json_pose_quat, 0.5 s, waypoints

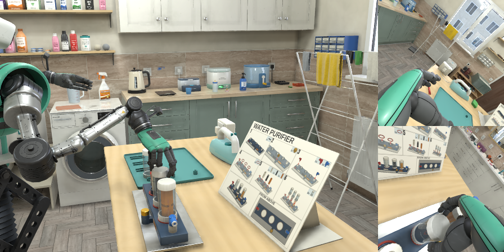R 222 -628 160, 0 0 -100, -6 -100 0, 64, tips 15 7 124, 24 86 126, 6 86 126, -10 39 63, -21 39 57. L 495 95 366, 1 -96 -27, -100 -3 8, 96, tips 15 12 123, 21 -106 124, 4 -106 125, -13 -107 122, -28 -104 102. Base. Camera -580 -1316 570, 79 56 -24, 58 -82 -2
{"right": {"position": [0.222, -0.628, 0.160], "rotation": [0.002, -1.000, 0.031, 0.000], "gripper": 0.064, "thumb": [0.015, 0.007, 0.124], "index": [0.024, 0.086, 0.126], "middle": [0.006, 0.086, 0.126], "ring": [-0.010, 0.039, 0.063], "little": [-0.021, 0.039, 0.057]}, "left": {"position": [0.495, 0.095, 0.366], "rotation": [0.441, 0.590, -0.537, 0.411], "gripper": 0.096, "thumb": [0.015, 0.012, 0.123], "index": [0.021, -0.106, 0.124], "middle": [0.004, -0.106, 0.125], "ring": [-0.013, -0.107, 0.122], "little": [-0.028, -0.104, 0.102]}, "base": [0.000, 0.000, 0.000]}

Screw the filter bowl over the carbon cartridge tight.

{"right": {"position": [0.223, -0.626, 0.160], "rotation": [-0.004, -0.868, -0.497, -0.002], "gripper": 0.063, "index": [0.024, 0.087, 0.126], "ring": [-0.010, 0.040, 0.066], "little": [-0.021, 0.039, 0.059]}}
